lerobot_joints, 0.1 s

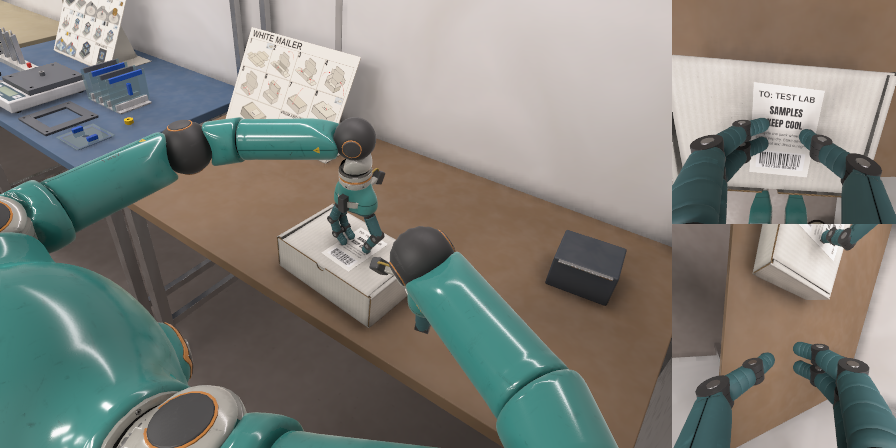R joints 111 97 -76 133 -99 63 -129, 492 -238 1012, 55 16 -82, 78 25 57, 20, tips 0 -19 146, 12 18 147, -12 18 147. L joints 113 29 -68 65 -94 94 -31, 589 -6 944, 8 0 -100, -2 -100 0, 33, tips 0 25 145, 12 -24 146, -12 -25 146. Torso joints 416. Base. Camera -25 -481 1577, 60 52 -60, 66 -75 1
{"right_j1.pos": 111.4, "right_j2.pos": 96.9, "right_j3.pos": -75.6, "right_j4.pos": 132.8, "right_j5.pos": -99.2, "right_j6.pos": 62.9, "right_j7.pos": -129.4, "right_grip.pos": 16, "right_thumb_x.pos": 0.0, "right_thumb_y.pos": -19.0, "right_thumb_z.pos": 145.7, "right_index_x.pos": 11.5, "right_index_y.pos": 18.2, "right_index_z.pos": 146.9, "right_middle_x.pos": -11.5, "right_middle_y.pos": 17.6, "right_middle_z.pos": 146.7, "left_j1.pos": 112.7, "left_j2.pos": 29.4, "left_j3.pos": -68.3, "left_j4.pos": 64.9, "left_j5.pos": -93.7, "left_j6.pos": 94.5, "left_j7.pos": -31.5, "left_grip.pos": 26, "left_thumb_x.pos": 0.0, "left_thumb_y.pos": 25.4, "left_thumb_z.pos": 145.0, "left_index_x.pos": 11.5, "left_index_y.pos": -24.0, "left_index_z.pos": 146.3, "left_middle_x.pos": -11.5, "left_middle_y.pos": -24.5, "left_middle_z.pos": 145.5, "t1.pos": 416.2, "forward.pos": 0.0, "left.pos": 0.0, "turn_left.pos": 0.0}

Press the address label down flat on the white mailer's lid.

{"right_j1.pos": 111.4, "right_j2.pos": 96.9, "right_j3.pos": -75.5, "right_j4.pos": 132.7, "right_j5.pos": -99.0, "right_j6.pos": 63.0, "right_j7.pos": -129.5, "right_grip.pos": 16, "right_thumb_x.pos": 0.0, "right_thumb_y.pos": -18.9, "right_thumb_z.pos": 145.7, "right_index_x.pos": 11.5, "right_index_y.pos": 18.5, "right_index_z.pos": 146.9, "right_middle_x.pos": -11.5, "right_middle_y.pos": 17.7, "right_middle_z.pos": 146.7, "left_j1.pos": 112.8, "left_j2.pos": 29.2, "left_j3.pos": -68.5, "left_j4.pos": 64.6, "left_j5.pos": -93.6, "left_j6.pos": 94.7, "left_j7.pos": -31.5, "left_grip.pos": 26, "left_thumb_x.pos": 0.0, "left_thumb_y.pos": 25.4, "left_thumb_z.pos": 145.3, "left_index_x.pos": 11.5, "left_index_y.pos": -24.8, "left_index_z.pos": 146.4, "left_middle_x.pos": -11.5, "left_middle_y.pos": -25.5, "left_middle_z.pos": 146.5, "t1.pos": 415.4, "forward.pos": 0.0, "left.pos": -0.1, "turn_left.pos": 0.0}
